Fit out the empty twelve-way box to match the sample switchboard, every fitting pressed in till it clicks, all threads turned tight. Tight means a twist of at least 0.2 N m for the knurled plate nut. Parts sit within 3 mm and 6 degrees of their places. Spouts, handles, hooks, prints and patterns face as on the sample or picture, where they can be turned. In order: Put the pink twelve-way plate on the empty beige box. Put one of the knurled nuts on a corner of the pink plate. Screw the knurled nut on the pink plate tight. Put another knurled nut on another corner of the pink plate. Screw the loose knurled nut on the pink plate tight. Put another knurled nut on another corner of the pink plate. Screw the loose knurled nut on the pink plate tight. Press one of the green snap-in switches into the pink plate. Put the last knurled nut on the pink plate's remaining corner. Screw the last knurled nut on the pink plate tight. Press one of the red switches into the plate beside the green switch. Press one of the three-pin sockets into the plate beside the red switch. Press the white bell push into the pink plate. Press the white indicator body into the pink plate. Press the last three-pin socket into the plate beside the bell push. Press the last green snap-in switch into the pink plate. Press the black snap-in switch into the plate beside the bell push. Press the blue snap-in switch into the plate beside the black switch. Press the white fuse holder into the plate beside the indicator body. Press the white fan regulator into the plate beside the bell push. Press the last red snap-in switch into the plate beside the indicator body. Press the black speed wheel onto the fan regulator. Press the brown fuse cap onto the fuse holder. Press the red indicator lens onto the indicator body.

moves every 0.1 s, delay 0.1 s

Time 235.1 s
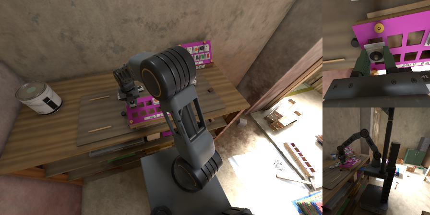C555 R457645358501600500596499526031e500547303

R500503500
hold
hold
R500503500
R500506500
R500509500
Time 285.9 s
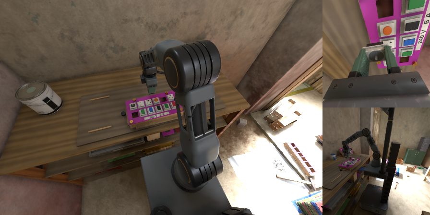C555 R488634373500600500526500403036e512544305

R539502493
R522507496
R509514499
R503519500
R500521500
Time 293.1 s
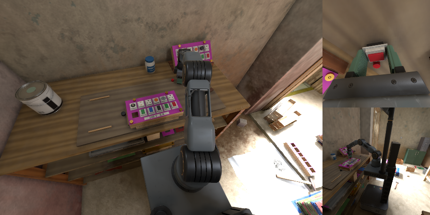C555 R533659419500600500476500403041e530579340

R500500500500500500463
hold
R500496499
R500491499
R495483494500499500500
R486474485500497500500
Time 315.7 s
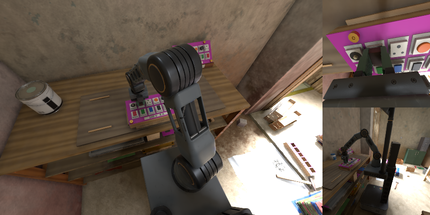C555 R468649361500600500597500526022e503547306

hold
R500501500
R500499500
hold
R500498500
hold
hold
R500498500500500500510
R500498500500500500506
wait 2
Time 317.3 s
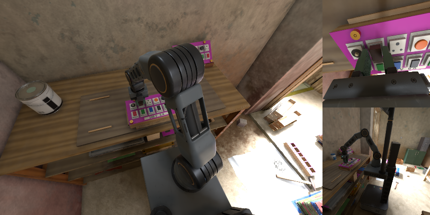C555 R468646361500600500597500526028e505546304

R515493518
R524498531500499500507
R534500543
R540500551500499500500
R543501553
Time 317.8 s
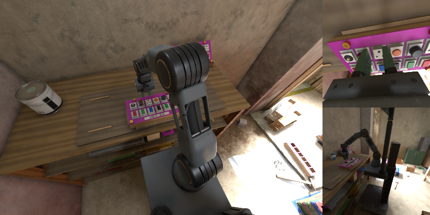C555 R479642374500600500596500527031e509547309

R543506553501499500500
R543513553501498499500
R543520554
R543524554501499500500
R541525551501499500500
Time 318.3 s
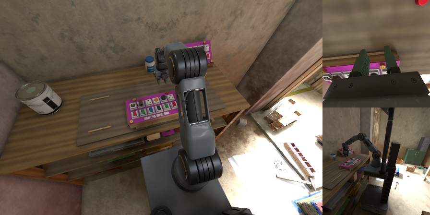C555 R503647402500600500595500530035e516561328

R537523546501499500500
R528520535
R517515521501499500500
R507510511
R502505504
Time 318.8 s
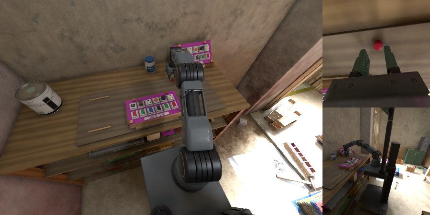C555 R521658423499600500595501531035e523583342

R500502501
hold
hold
hold
R500503500
R500507501
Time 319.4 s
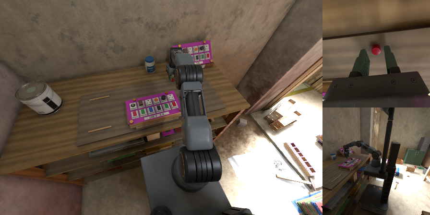C555 R521659424500600501595500532035e524585343

R500510501
R499510500
R499508500
R500505500500500500465
hold
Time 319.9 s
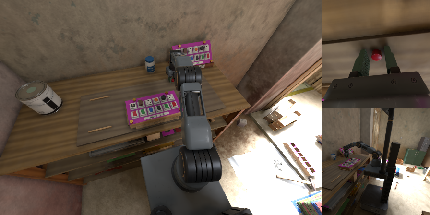C555 R521664424500600500595500532035e524588344

hold
hold
hold
hold
hold
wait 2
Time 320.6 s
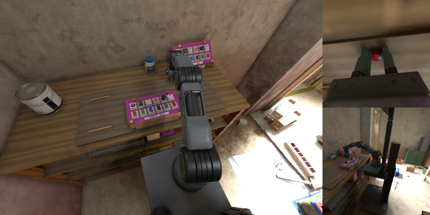C555 R521664424500600500595500532024e524588344

hold
R500499500
R499494499
R497487497
R490479490
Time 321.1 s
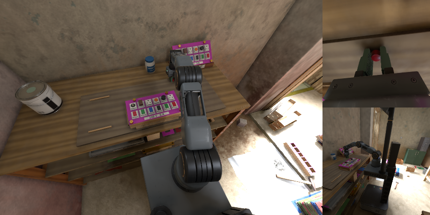C555 R521662424500600501595500532020e524587344

R482472480
R470467468499501500500
R461467458
R456472452499501500500
R454478450500501500500
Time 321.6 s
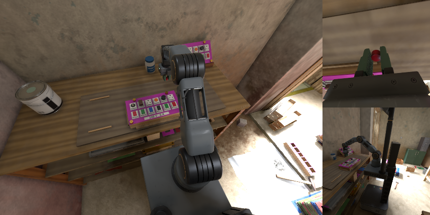C555 R506647409500600501595500531020e518567333

R454487451499502500500
R454495451
R454500451499501500500
R454500450500501500500
R454500450
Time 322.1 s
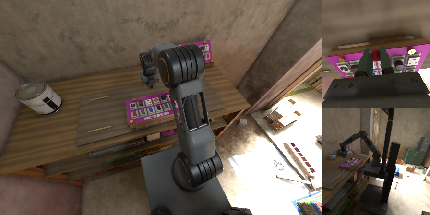C555 R480642382500600501596499528020e509552316

R455500451499501500500
R460500457
R467500464499501501500
R478500476
R488502488
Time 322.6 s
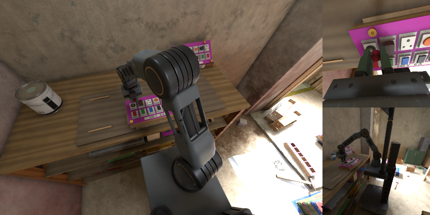C555 R459642360500600500596500527020e502547304

R495507496
R499512499
R500511500
R500508500
R500504500
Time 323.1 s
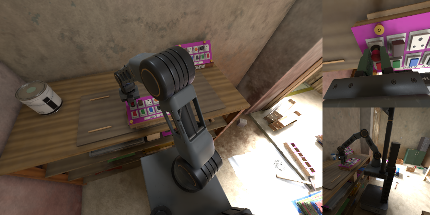C555 R457646358500600500596500527020e500547304

hold
hold
R500501500
R500503500
R500505500
R500505501
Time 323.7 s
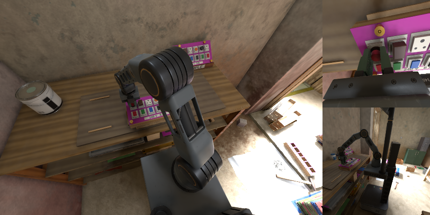C555 R457648358500600500596500527020e499548304

R500503501
R500501500
hold
hold
R500503500
R500507500
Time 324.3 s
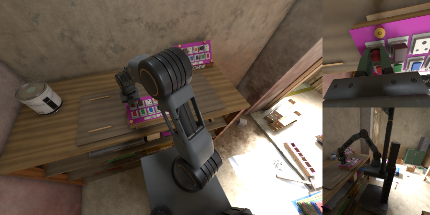C555 R457649358500600500596500527020e499549305

R501512500
R500516500
R500517500
R500516500
R500510500
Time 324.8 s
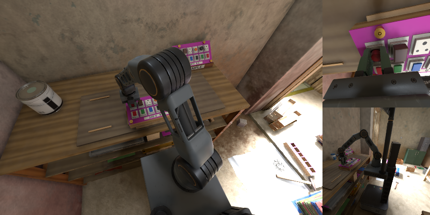C555 R456650359499600501596501527020e498549306

R500505500
R500504500
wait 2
R500501500
R500499500
hold
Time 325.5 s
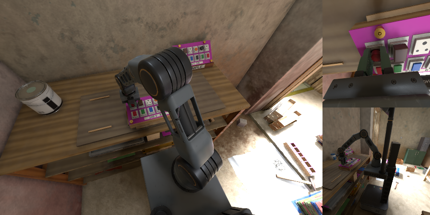C555 R457649358500600500596500527020e498549305

hold
R500499500500501500510
R500499500500501500506
hold
hold
hold
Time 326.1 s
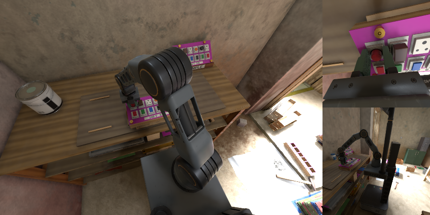C555 R457649358500600500597500526030e499549305

hold
R500497500
R500493500
R502487501
R506480502
R515472504
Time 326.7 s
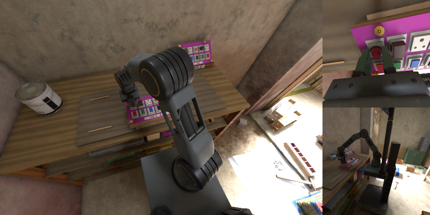C555 R457646358500600500597500526026e500547304

R526467507
R538465511500499500534
R550466514
R557469516
R559472517
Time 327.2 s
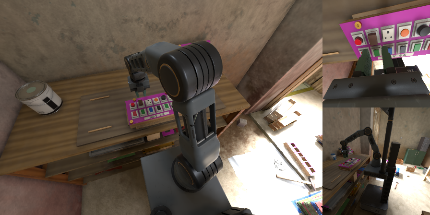C555 R474629362499600500596501526026e511541297

R556477515
R549483513
R538489511
R527494508
R516497505
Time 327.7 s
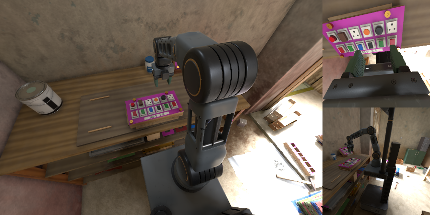C555 R502617369499600500596501526060e521538292

hold
R501500501
hold
hold
hold
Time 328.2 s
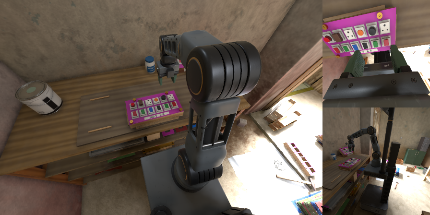C555 R506616370500600500596500526060e522538293

hold
hold
hold
hold
hold
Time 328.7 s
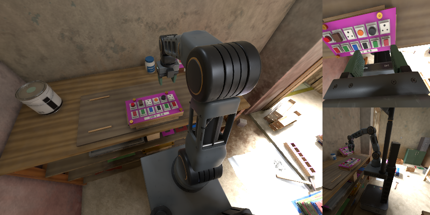C555 R506616370500600500596500526060e522538293

done
